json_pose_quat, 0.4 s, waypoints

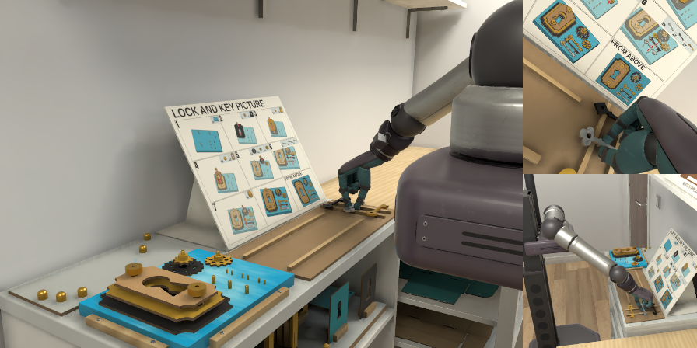R 445 -489 23, 0 0 -100, 100 0 0, 0, tips 15 38 124, 16 54 125, 7 44 74, -10 40 65, -21 39 59. Base. Camera 7 582 346, 53 -82 -22, -84 -55 0
{"arm": {"position": [0.445, -0.489, 0.023], "rotation": [0.000, -0.706, -0.708, -0.003], "gripper": 0.000, "thumb": [0.015, 0.038, 0.124], "index": [0.016, 0.054, 0.125], "middle": [0.007, 0.044, 0.074], "ring": [-0.010, 0.040, 0.065], "little": [-0.021, 0.039, 0.059]}, "base": [0.000, 0.000, 0.000]}

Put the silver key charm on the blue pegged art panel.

{"arm": {"position": [0.444, -0.480, 0.043], "thumb": [0.017, 0.049, 0.121], "index": [0.018, 0.045, 0.122], "middle": [0.007, 0.044, 0.069], "ring": [-0.010, 0.040, 0.060], "little": [-0.021, 0.039, 0.055]}}
